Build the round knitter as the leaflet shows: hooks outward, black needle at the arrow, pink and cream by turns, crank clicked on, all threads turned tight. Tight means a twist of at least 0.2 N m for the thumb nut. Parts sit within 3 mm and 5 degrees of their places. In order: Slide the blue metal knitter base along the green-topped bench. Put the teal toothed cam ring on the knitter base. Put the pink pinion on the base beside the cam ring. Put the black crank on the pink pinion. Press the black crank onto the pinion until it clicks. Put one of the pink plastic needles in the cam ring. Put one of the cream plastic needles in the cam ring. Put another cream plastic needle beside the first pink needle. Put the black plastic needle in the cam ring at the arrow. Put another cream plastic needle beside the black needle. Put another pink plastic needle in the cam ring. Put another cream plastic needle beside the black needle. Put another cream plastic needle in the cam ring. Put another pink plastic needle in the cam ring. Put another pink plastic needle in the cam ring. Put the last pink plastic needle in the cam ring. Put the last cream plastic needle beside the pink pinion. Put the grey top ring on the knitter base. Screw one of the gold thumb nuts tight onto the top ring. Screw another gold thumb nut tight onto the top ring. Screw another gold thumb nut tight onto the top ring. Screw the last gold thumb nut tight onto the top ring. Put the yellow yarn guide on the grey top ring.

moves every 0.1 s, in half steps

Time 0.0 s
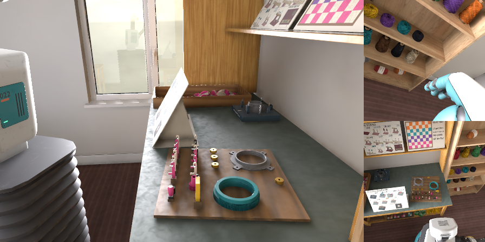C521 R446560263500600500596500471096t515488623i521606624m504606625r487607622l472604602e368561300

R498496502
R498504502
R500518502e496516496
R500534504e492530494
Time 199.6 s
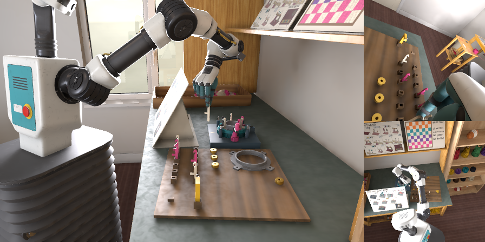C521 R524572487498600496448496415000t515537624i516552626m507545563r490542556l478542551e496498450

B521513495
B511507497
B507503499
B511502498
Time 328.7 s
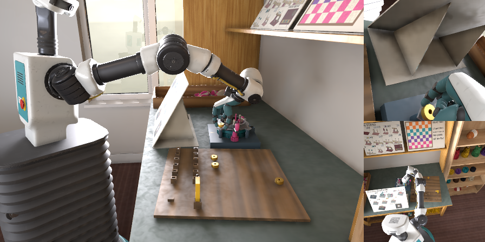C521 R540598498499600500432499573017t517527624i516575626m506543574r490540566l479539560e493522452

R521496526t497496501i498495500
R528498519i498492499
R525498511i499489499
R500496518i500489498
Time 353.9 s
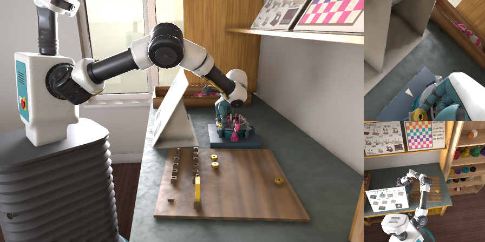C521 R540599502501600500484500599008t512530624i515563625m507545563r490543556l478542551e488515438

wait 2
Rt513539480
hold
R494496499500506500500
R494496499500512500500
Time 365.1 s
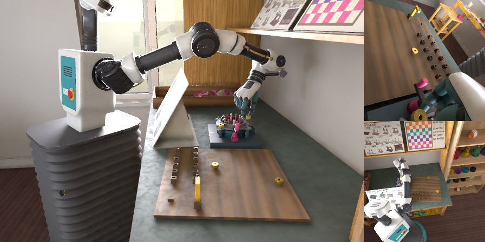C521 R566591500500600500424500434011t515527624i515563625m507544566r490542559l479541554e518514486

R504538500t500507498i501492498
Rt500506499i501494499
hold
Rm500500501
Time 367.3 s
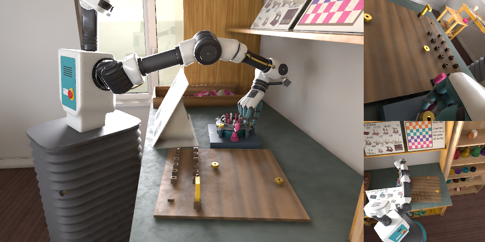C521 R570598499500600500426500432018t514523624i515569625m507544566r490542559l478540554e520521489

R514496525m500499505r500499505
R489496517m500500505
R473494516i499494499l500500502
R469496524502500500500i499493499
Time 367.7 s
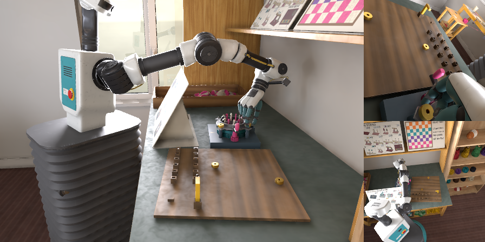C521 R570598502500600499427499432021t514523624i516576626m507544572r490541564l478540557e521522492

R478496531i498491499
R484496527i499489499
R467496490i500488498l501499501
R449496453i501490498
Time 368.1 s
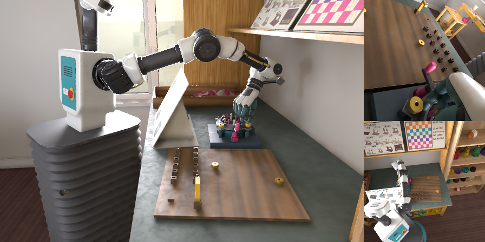C521 R565598504500600499427499432016t514523624i515566625m507544572r490541564l478540558e520519493

R459496449
R490494473i500502501m500500501r500500501l500500501
R515496485t502504499i500505501
R521498481t505507499
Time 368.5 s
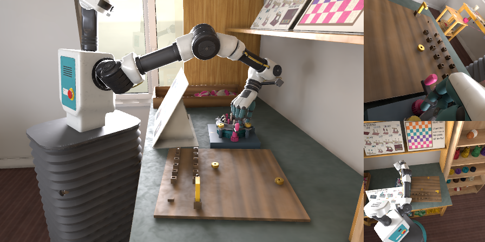C521 R563598499500600500427500432022t509518624i515568625m507544573r490541565l478540559e518516485

R516496471t508507499
R512496471t510510499
R526496502t509513499
R545496539t505514499
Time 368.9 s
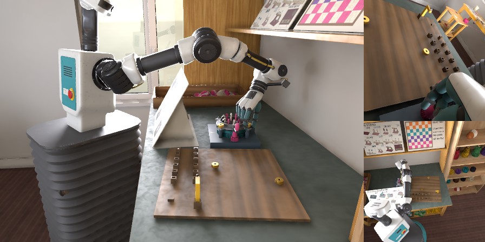C521 R568598496500600500426500432015t518526624i515569625m507544573r490541565l478540559e519519484

R533496552t500504500
R504498536t497497501m500500501
R477498520t496495501
R469496522
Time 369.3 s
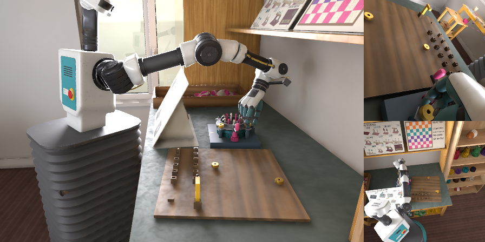C521 R570598502499600499427499432019t516525624i516576626m507544574r490541565l478540559e521522492

R476496532i498493499
R484496531i499491499
R472496500i500489499
R449498457i501490499
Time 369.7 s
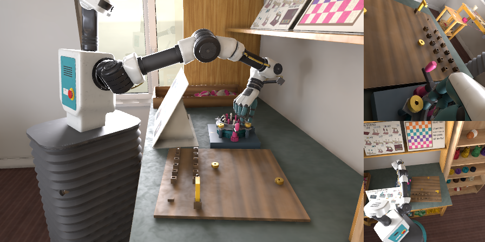C521 R566598505500600499427499432016t515524625i515568625m507544574r490541565l478540559e520520493

R455496447
R484496465i500501500r500499501
R513494483i500504500l501499501
R521498481t504506499
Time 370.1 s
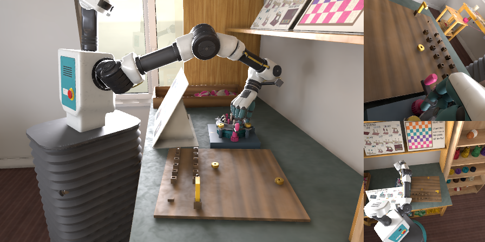C521 R563598499500600500427500432022t509519625i515568625m507544574r490540566l479539559e518516485

R518496473t507507499
R510496469t509509499
R522496495t509513499
R542496533t506515498
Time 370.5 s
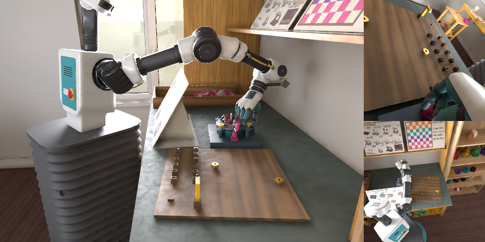C521 R567598495500600500426500432020t517521625i515569625m507544574r490540566l479539560e519518484

R539496552t501508499
R511498539t498498500
R481498521t497495501
R469496522t497495501i499495500
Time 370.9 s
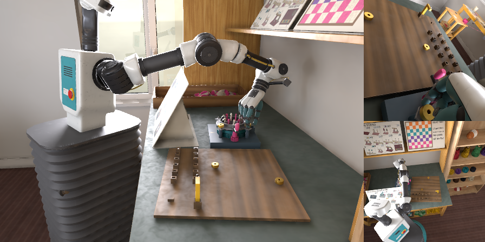C521 R570598502499600499427499432019t516525624i516576626m507544574r490540566l479539560e521523492

R474496530i499493500
R486496533i499491499
R478496505i500489499
R454496463i501489499
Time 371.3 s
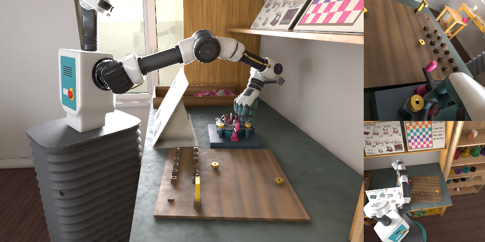C521 R566598506500600499427499432017t515523625i515568625m507544574r490540566l479539560e520520494

R450496445i501493499
R476496461i501500500
R509496481i500504500
R521498483t504507499
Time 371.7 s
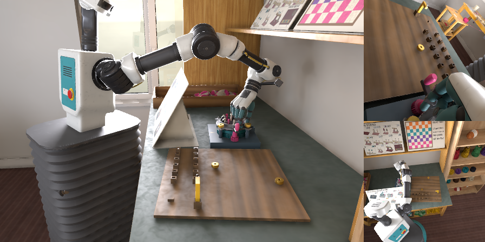C521 R562598499500600501427500432021t510518625i516566625m507544574r490540566l479539560e518516485

R518496475t506508499i499503500
R510496467t508509499
R517496487t509512499i500501500
R540496526t507515498
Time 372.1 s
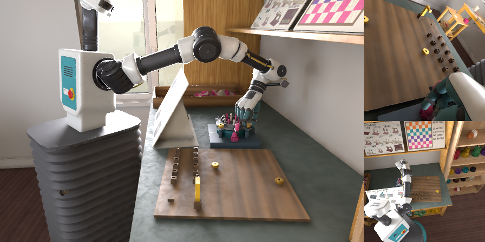C521 R567598495500600500426500432018t517524624i515569625m507544574r490540566l479539560e519518483

R543496551t503512498
R517498545t499500500
R485498523t497496501
R471496520t496494501
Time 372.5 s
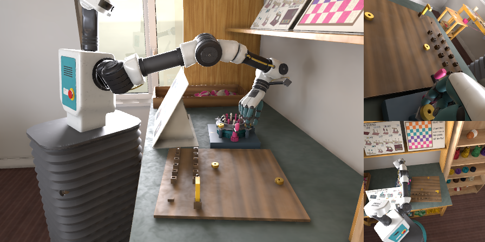C521 R570598502499600499427499432018t517526624i516575626m507544574r490540566l479539560e521523492

R472496528i499493500
R482496533i499491499
R485496519i499489499
R473498490i500489498
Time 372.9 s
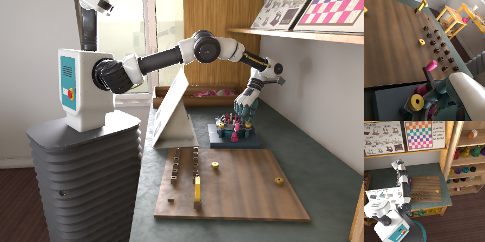C521 R567598507500600499427499432018t515524624i514570626m507544574r490540566l479539560e520521494

R466496472i500492499
R473496478
Ri500502500
R496496500i500505500
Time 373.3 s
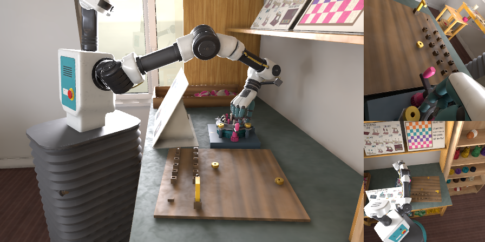C521 R563598503500600500426500432015t515524624i515565625m507544574r490540566l479539560e519516488

hold
hold
hold
R496496498
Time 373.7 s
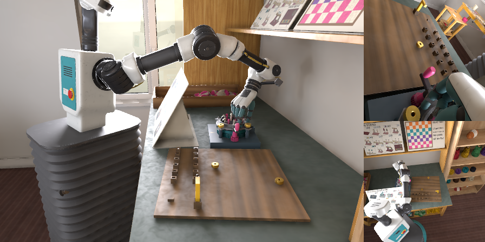C521 R563598503500600500426500432017t515524624i515569625m507544574r490540566l479539560e519517488

R498496498
R498496498
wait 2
R483496487
R475496478
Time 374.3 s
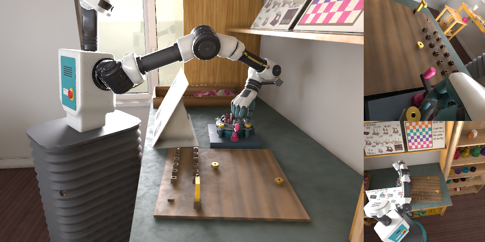C521 R563598502500600500426500432017t515524624i515569625m507544574r490540566l479539560e519516487

R484496477
R507496486
R521496483t502506500
R523496477t505507500
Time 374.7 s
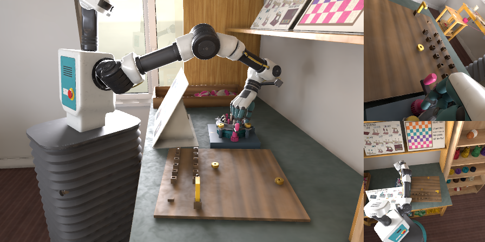C521 R563598499500600500427500432022t509519624i515569625m507544574r490540566l479539560e519516485

R516496469t509507500
R510498471t511510500
R524498502t510514499
R545496539t505514498
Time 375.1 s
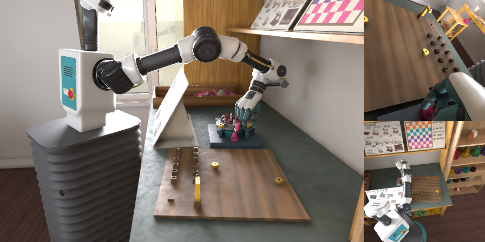C521 R567598495500600500426500432017t518524625i515569625m507544574r490540566l479539560e519518484

R536496554t500504499
R504498536t497497500
R477498518t496495500i500499500
R469496522t497496501i499496500
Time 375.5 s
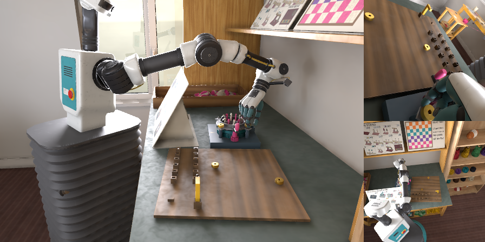C521 R571598501499600499427499432017t518527624i516574625m507544574r490540566l479539560e521522492

R476496530i498494500
R484496531t499499500i499491499
R472496498i499489499
R449498457i501490499
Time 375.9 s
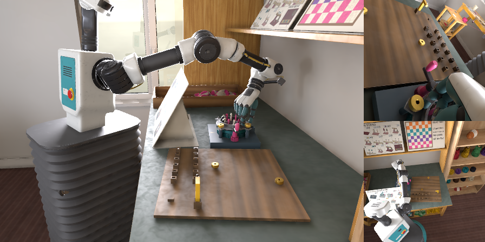C521 R567598506500600499427499432017t515524624i514570625m507544574r490540566l479539560e520520493

R455496447
R484496467i500501500
R513496483i500504500
R523498481t505507500
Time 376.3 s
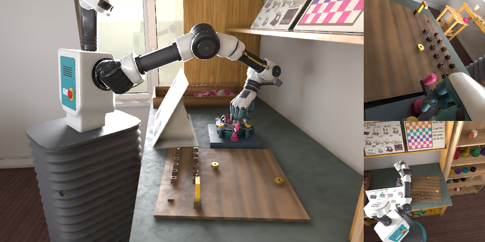C521 R562598499500600500427500432021t509519624i515567625m507544574r490540566l479539560e518516485

R518496473t508508500i500503500
R510496467t509509500
R522496495t509513499
R542496533t505515498
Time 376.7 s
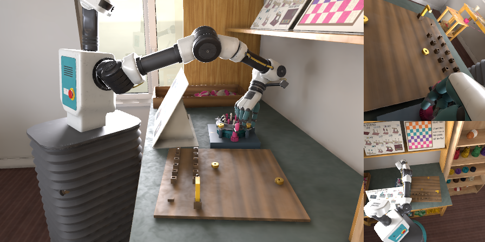C521 R567598495500600500426500432020t517522625i515570625m507544574r490540566l479539560e519518484

R540496554t501507499
R511498539t498498500
R483498519t497495501
R469496520i499495500
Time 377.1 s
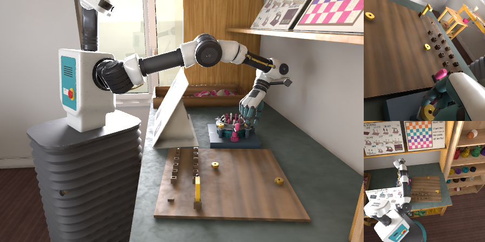C521 R571599501499600499427499432018t517526624i516575626m507544574r490540566l479539560e521523492

R474496528t498498500i499493499
R484496533t499499500i499491499
R476496506i500490499
R452496465i501489499
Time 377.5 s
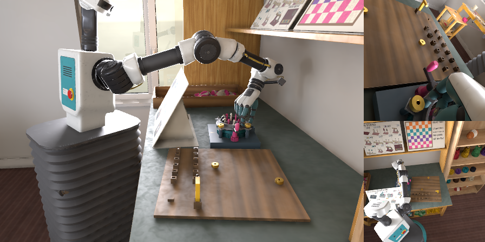C521 R567599506500600499427499432018t515524624i514571626m507544574r490540566l479539560e520520494

R451496447i501493499
R478496461i500500499
R509496479i500504500
R521498481t504506500
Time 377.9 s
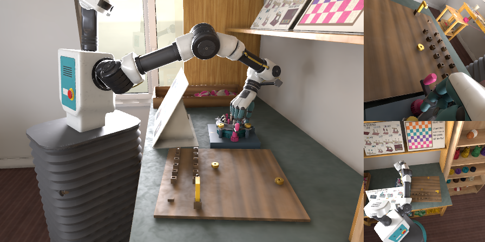C521 R562598499500600501427500432021t509518625i515567625m507544574r490540566l479539560e518516485

R518496475t507507500i500503501
R510496467t509509499
R517498487t510512498
R540496526t507516498
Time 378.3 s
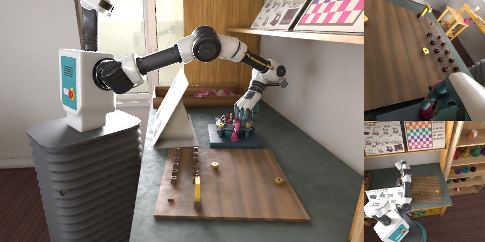C521 R566599495500600500426500432021t517520625i515570626m507544574r490540566l479539560e519518483

R543496551t503511498
R517496545t498500500
R487498523t496495501
R471496518
